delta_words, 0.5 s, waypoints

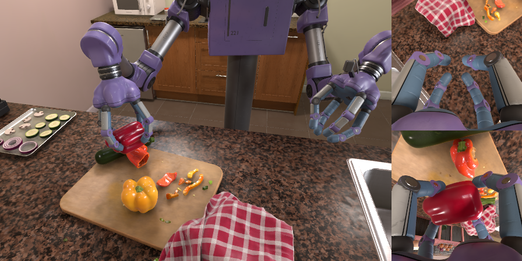R -208 460 596, 14 96 -25, 93 -22 -29, 75, tips 0 -44 178, 55 -1 178, -1 51 178, -49 0 178. L 347 427 571, -61 68 -42, -79 -48 37, 39, tips 0 29 179, 30 0 179, 0 -30 179, -30 0 179. Camera 618, -1 59 81, 100 2 0

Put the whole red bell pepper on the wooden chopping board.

R left 70 down 42 near 76 ccw 2 tipleft 1 close 14t500508497i485501496m502488497r513501496 L right 0 open 1t500500500i500500500m500500500r500500500
